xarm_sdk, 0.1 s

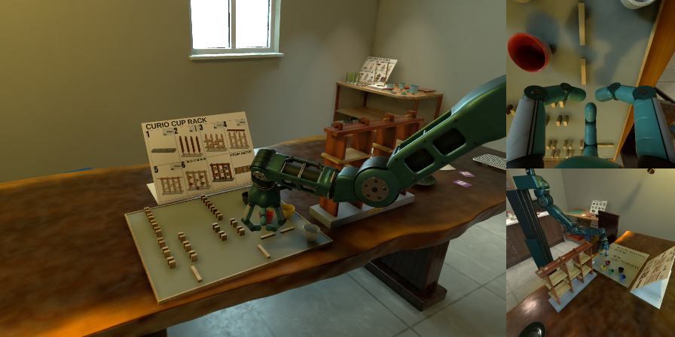R 576 -164 53, -1 0 -100, -27 96 0, 17, tips 0 -17 136, 14 8 136, -14 8 137. Base. Camera 374 656 605, 25 -88 -39, -96 -28 2
arm.set_servo_cartesian([576.0, -164.2, 53.1, 180.0, -0.3, -164.5])
arm.set_gripper_position(96)
arm.move_thumb(0.0, -17.0, 136.2)
arm.move_index(14.3, 8.3, 136.5)
arm.move_middle(-14.3, 8.2, 136.5)
base.move(0.0, 0.0, 0.0)

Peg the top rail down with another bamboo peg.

arm.set_servo_cartesian([573.9, -163.9, 54.7, 180.0, -0.1, -164.5])
arm.set_gripper_position(98)
arm.move_thumb(0.0, -17.2, 136.4)
arm.move_index(14.4, 8.3, 136.6)
arm.move_middle(-14.3, 8.3, 136.7)
base.move(20.1, -0.1, -0.6)
